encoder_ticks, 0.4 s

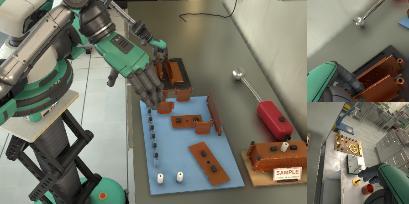R joints 123 34 -73 83 -96 103 -132, 480 -130 578, 0 0 -100, 100 0 0, 96, tips 15 -12 123, 21 106 124, 4 106 125, -13 107 122, -28 104 102. L joints 55 125 -101 109 48 -9 60, 209 642 96, 5 3 -100, -84 -55 -6, 0, tips 15 -39 124, 24 -52 125, 6 -53 125, -10 -42 56, -22 -41 51. Torso joints 385. Base. Camera 720 -552 990, -31 67 -68, 90 43 1
3445,2439,1214,2995,957,3222,542,96,15,-12,123,21,106,124,4,106,125,-13,107,122,-28,104,102,2669,3474,903,3291,2596,1947,2727,0,15,-39,124,24,-52,125,6,-53,125,-10,-42,56,-22,-41,51,385,0,0,2048

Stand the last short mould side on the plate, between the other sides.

3445,2439,1214,2995,957,3222,542,96,15,-12,123,21,106,124,4,106,125,-13,107,122,-28,104,102,2694,3470,886,3289,2579,1937,2732,0,16,-52,119,22,-45,122,5,-47,122,-10,-42,56,-21,-41,51,385,0,0,2048
